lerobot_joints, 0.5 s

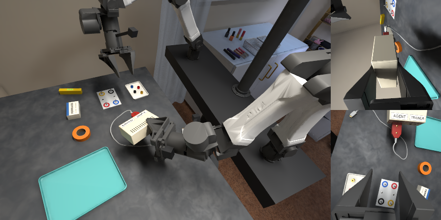R joints 8 35 71 70 58 82, 467 -113 187, -3 53 -85, 96 25 13, 53. L joints 11 17 144 -50 57 71, 440 98 138, 67 -68 -30, -12 30 -95, 40. Camera 569 392 601, -33 -56 -76, -92 37 13
{"right_j1.pos": 8.1, "right_j2.pos": 35.3, "right_j3.pos": 71.5, "right_j4.pos": 70.0, "right_j5.pos": 57.9, "right_j6.pos": 82.1, "right_grip.pos": 70, "left_j1.pos": 10.7, "left_j2.pos": 16.9, "left_j3.pos": 143.8, "left_j4.pos": -49.6, "left_j5.pos": 57.2, "left_j6.pos": 70.9, "left_grip.pos": 53}

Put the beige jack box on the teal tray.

{"right_j1.pos": 7.8, "right_j2.pos": 35.3, "right_j3.pos": 71.5, "right_j4.pos": 70.2, "right_j5.pos": 57.8, "right_j6.pos": 82.1, "right_grip.pos": 70, "left_j1.pos": 2.2, "left_j2.pos": 32.9, "left_j3.pos": 118.6, "left_j4.pos": -31.9, "left_j5.pos": 46.9, "left_j6.pos": 65.2, "left_grip.pos": 47}
